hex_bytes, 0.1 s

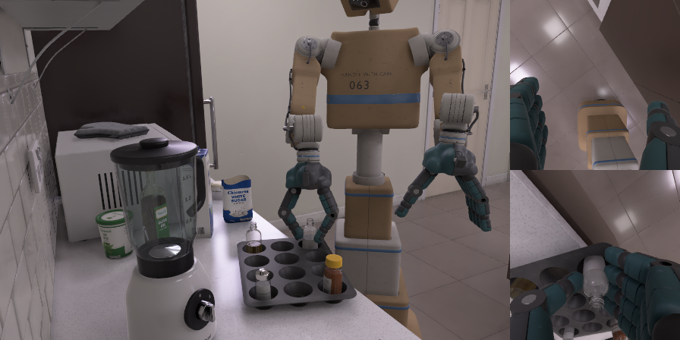R 126 435 997, -1 97 -25, 98 -4 -22, 29, tips 0 -30 178, 43 25 183, 14 25 183, -14 25 183, -43 25 183. L 461 396 992, -11 99 -10, -98 -9 20, 156, tips 0 97 180, 43 -93 183, 14 -93 183, -14 -93 183, -43 -93 183. Camera 1409, -1 26 97, 100 4 0

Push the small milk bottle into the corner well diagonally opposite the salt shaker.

7AE80B7807F87DA7FCE91800800800800800800800800800800800800800800800800800800800800800000800800800800800800800800800800800800800800800
